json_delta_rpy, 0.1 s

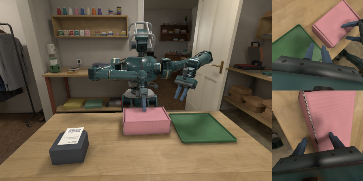R 479 -10 912, 43 3 -90, 90 4 43, 74. L 527 184 1002, 32 -42 -85, -80 -61 0, 26. Base. Camera 1244 -84 1303, -94 4 -33, 4 100 0

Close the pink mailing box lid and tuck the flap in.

{"right": {"position": {"x": -0.5, "y": 0.2, "z": 1.9}, "grip": 0.66}}
